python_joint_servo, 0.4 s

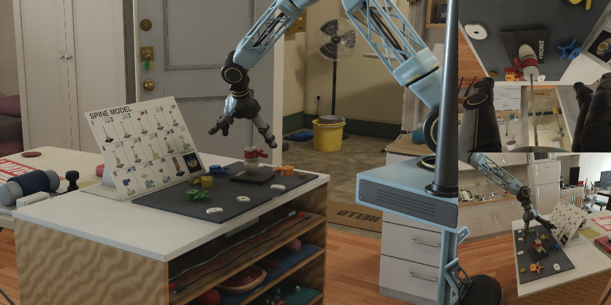R joints -27 33 -15 101 -28 42 18, 770 72 161, 25 -40 -88, 94 33 11, 152, tips 0 -93 176, 30 123 159, 0 90 178, -30 125 157. Torso joints 476. Base. Camera -864 1511 638, 75 -62 -24, -64 -77 0
arm.servo_j([-0.477, 0.582, -0.267, 1.768, -0.496, 0.725, 0.312])
arm.gripper.move(0.152)
arm.move_thumb(0.000, -0.093, 0.176)
arm.move_index(0.030, 0.123, 0.159)
arm.move_middle(0.000, 0.090, 0.178)
arm.move_ring(-0.030, 0.125, 0.157)
torso.move(0.476)
base.move(0.000, 0.000, 0.000)

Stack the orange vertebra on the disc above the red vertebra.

arm.servo_j([-0.276, 0.452, -0.181, 1.821, -0.166, 0.592, 0.371])
arm.gripper.move(0.141)
arm.move_thumb(0.000, -0.082, 0.176)
arm.move_index(0.030, 0.125, 0.157)
arm.move_middle(0.000, 0.079, 0.178)
arm.move_ring(-0.030, 0.124, 0.157)
